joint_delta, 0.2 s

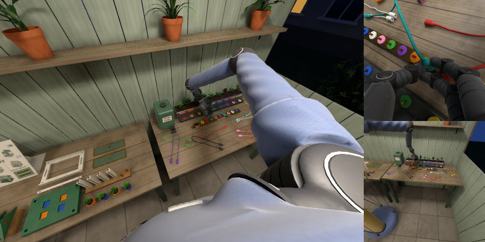R joints 89 34 -135 66 -80 4 12, 754 -602 927, -33 -46 -82, -41 85 -32, 0, tips 0 -9 175, 15 18 179, -15 -1 173. Torso joints 923. Base. Camera 130 -39 1736, 61 -26 -75, -40 -92 0

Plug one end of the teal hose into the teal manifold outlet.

R484478486475494500468500t500531480i500467484m500484491 B500500500
